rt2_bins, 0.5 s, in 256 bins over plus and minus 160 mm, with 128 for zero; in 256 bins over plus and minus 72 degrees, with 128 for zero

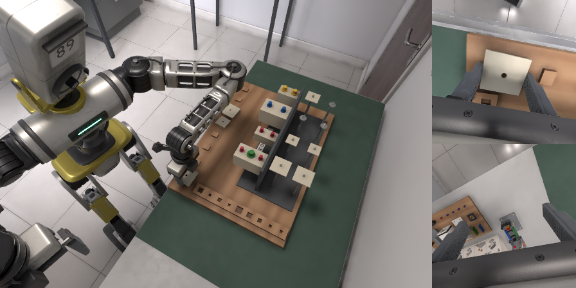R 420 -240 370, 0 0 -100, 0 100 0, 110. L 311 146 46, 0 0 -100, -19 98 0, 61. Base. Camera 671 -102 877, -37 41 -83, 74 67 0

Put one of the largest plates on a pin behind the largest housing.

0 128 128 128 128 128 128 0 153 178 203 128 128 129 128 128 128 128
